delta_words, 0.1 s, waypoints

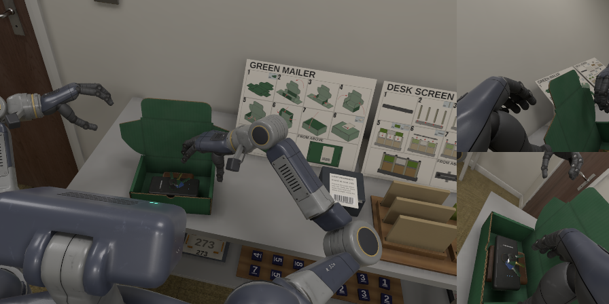R -25 675 663, -18 98 11, -88 -21 43, 93, tips 15 -6 125, 21 100 126, 4 103 125, -12 102 122, -28 100 105. L -295 582 751, 76 63 12, -51 71 -49, 62, tips 15 -8 124, 21 -85 125, 4 -85 125, -12 -87 122, -28 -88 109. Base. Camera 1568, 4 68 73, 100 -6 0

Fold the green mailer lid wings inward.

R right 70 up 30 away 10 cw 3 tipleft 14 close 9t500504500i500496499m500494500r500493500l500496502 L right 15 away 15 tipaway 0 open 1t500500500i500500500m500500500r500500500l500499500 B500500500
